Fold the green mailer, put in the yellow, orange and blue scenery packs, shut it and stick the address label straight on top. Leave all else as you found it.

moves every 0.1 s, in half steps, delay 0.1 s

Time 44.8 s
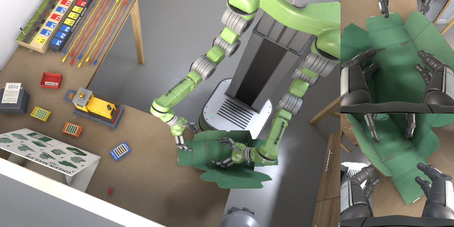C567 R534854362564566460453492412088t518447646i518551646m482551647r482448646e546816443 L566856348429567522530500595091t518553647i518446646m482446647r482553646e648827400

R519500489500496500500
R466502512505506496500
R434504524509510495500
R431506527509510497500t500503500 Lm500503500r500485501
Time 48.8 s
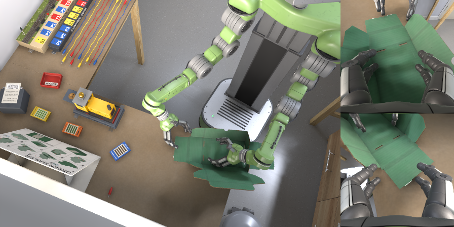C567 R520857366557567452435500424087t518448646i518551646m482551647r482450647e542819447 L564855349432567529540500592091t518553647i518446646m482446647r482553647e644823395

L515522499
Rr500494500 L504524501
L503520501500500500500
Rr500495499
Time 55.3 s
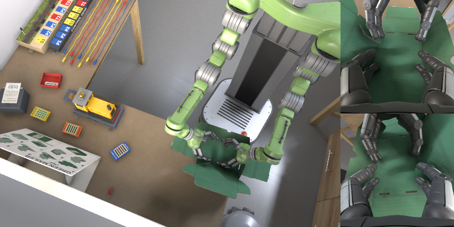C567 R555854352571567478462510408086t518448646i518551647m482551646r482448646e551811432 L571856347428566519526500596091t518553647i518446646m482447647r482554646e651827403

R420504537487506505500e474518535 Le500502500
R397506550487508505500m500502500
R398504547489510504500m500500501 Lm500499500r500501501
R401504549493510505500
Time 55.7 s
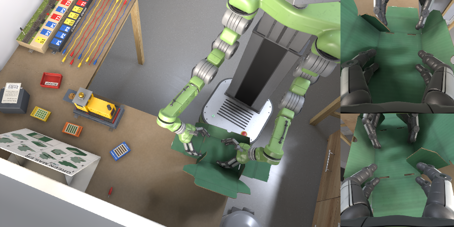C567 R542854358569567471459503409086t518448646i518551647m482553646r482448646e546814437 L571856348428566520526500596091t518553647i518446646m482447647r482554646e651826403

R409504554499508503500
R440504570m500499500
R480504581
R527502569 Lm500499500
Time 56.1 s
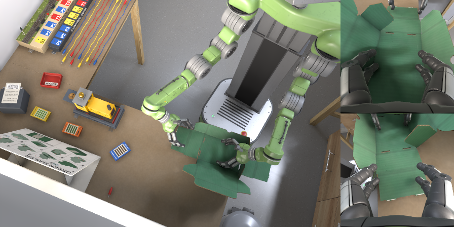C567 R524855370566567465453500411086t518449646i518551647m482552647r482448646e540813443 L571856347428566520527500596091t518553647i518446646m482447647r482554647e651826403

R556500537500500500500
R554498491498500501500 Lr500502500
R534498454496500501500
R514494433492498503500
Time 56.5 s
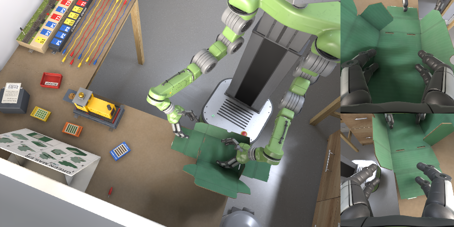C567 R531855378565567464453499412086t518449646i518551647m482552647r482448646e548816451 L571856348428566520527500596091t518553647i518446646m482446646r482553647e651826403

R508492427491496503500 Lr500503500
R525490434491494503500
R548490444492492503500
R567494457494488502500t500502501
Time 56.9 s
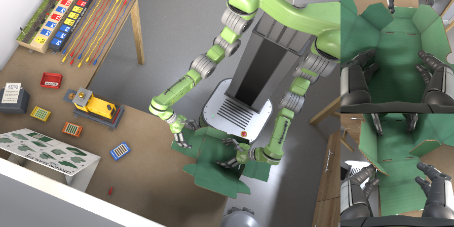C567 R534854364565566463456493411088t518447646i518551647m482552647r482448646e546815444 L571856347428567520527500596091t518553647i518446646m482447646r482554647e651826403

R566496470497488503500
R521500493501496502500
R467502514506506498500
R434502524509510495500
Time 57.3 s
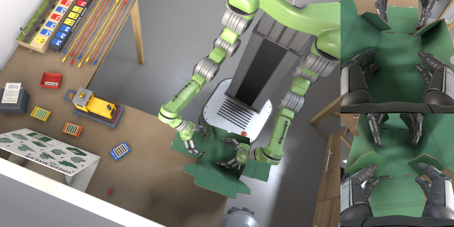C567 R544853358566567466462491408086t518449647i518551647m482552647r482448646e550815440 L571856347428566520527500596091t518553647i518446646m482447646r482554647e651826403

R428502526509510497500
R430502523509510497500
R438502522508510497500
R460502514
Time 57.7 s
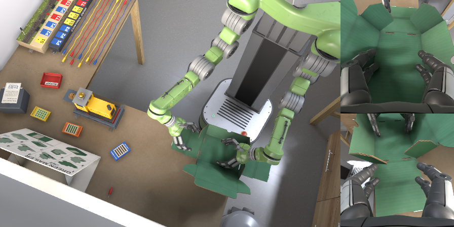C567 R530854363566567466456498410086t518449647i518551647m482552647r482448646e542812440 L571856347428566520527500596091t518553647i518446646m482447646r482554647e651826403

R485500505503502501500
Lm500499501
hold
hold
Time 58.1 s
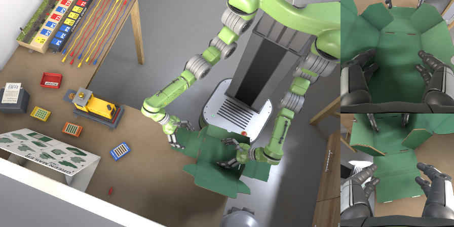C567 R525854365566567465454500411086t518449647i518551647m482552647r482448646e539810440 L571856347428566520527500596091t518553647i518446646m482447646r482554647e651826403

hold
Rt500496500i500503500m500503500r500498501e503512501
Rt500483498i500516498m500516498r500485499
Rt500467492i500534492m500534492r500467493 Lm500498500
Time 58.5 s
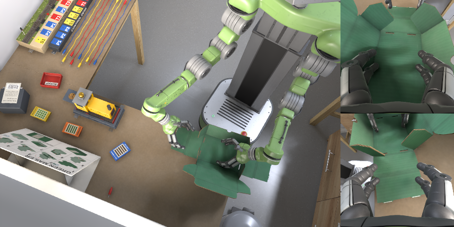C567 R525854365566567465453500411087t518448647i518552647m482552647r482447646e539810440 L571856347428566520526500596091t518553647i518446646m482447647r482553647e651826403

Rt500461484i500543484m500540486r500458484
Rt500469482i500535483m500534483r500466483
Rt500483488
Rm500509494
